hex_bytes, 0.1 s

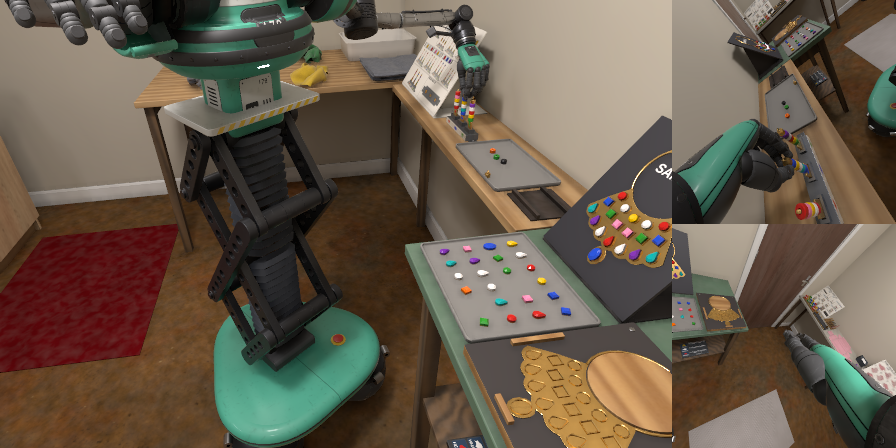R -226 71 418, 0 100 0, 70 0 -72, 30, tips 55 104 74, 27 143 97, 5 153 102, -18 145 97, -40 123 85. L 376 417 1329, 0 100 0, -26 0 97, 4, tips 14 -37 124, 22 -59 126, 4 -52 124, -13 -50 121, -27 -52 110. Base. Camera 1334, -2 55 84, 100 4 0

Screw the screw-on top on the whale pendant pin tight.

800800800800800800B1A800800800800800800800800800800800800800800800800800800801801910FFF800800800800800800800800800800800800800800800800800800
